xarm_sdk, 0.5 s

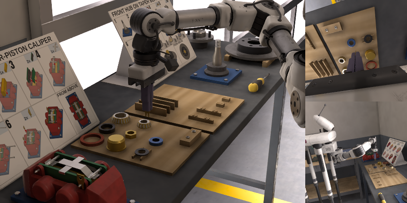R 660 71 1005, -1 0 -100, -10 99 0, 0. Base. Camera -45 1046 1536, 53 -75 -40, -82 -58 0
arm.set_servo_cartesian([660.2, 71.5, 1004.9, 180.0, -0.3, -174.1])
arm.set_gripper_position(3)
base.move(0.0, 0.0, 0.0)

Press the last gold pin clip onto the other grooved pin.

arm.set_servo_cartesian([674.0, 222.9, 1021.7, 179.7, -0.2, -174.1])
arm.set_gripper_position(0)
